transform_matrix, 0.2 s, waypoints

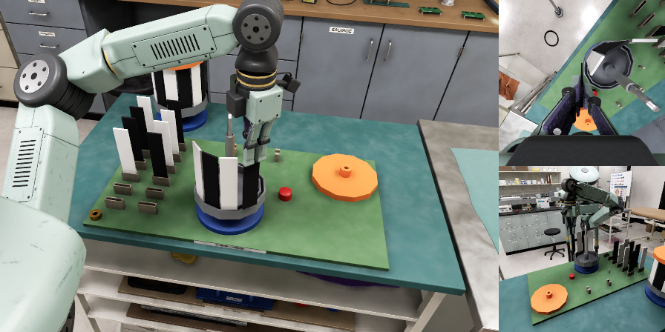R 587 -232 243, -1 0 -100, 68 73 0, 3. Base. Camera 43 -368 693, 73 19 -65, 27 -96 3
matrix: -0.732 0.681 -0.007 0.587 0.681 0.732 0.003 -0.232 0.007 -0.002 -1.000 0.243; gripper: 0.003
base: 0.000 0.000 0.000

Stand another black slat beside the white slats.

matrix: -0.732 0.681 -0.007 0.596 0.681 0.732 0.003 -0.222 0.007 -0.002 -1.000 0.242; gripper: 0.000
base: -0.001 0.000 0.000
